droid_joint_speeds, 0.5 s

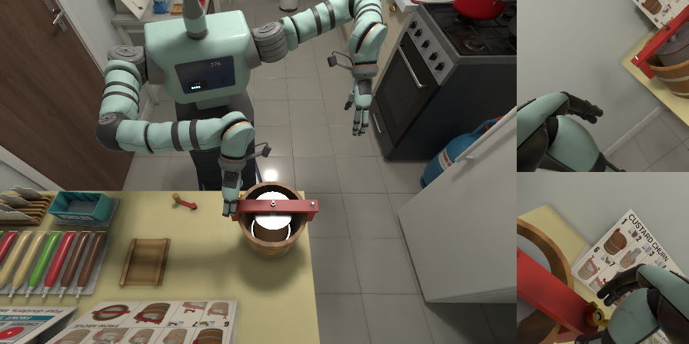R joints 101 28 -71 84 105 -129 144, 561 -6 1008, -4 -4 -100, 90 -44 -2, 48, tips 13 9 104, 18 69 105, 4 70 106. L joints 108 115 -84 123 117 -71 44, 438 371 1095, 1 0 -100, -98 17 -1, 81, tips 13 10 103, 18 -89 104, 3 -90 105. Torso joints 214. Base. Camera 856 -7 1608, -52 12 -84, 26 97 -2

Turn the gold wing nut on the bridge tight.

[-0.16, -0.02, 0.25, -0.14, -0.45, 0.28, -0.57, 0.40, 0.000, 0.000, 0.000, 0.000, 0.000, 0.000, 0.000, 0.000, 0.000, 0.00, 0.00, 0.00, 0.00, 0.00, 0.00, 0.00, 0.00, 0.000, 0.000, 0.000, 0.000, 0.000, 0.000, 0.000, 0.000, 0.000, 0.000, 0.000, 0.000, 0.000]
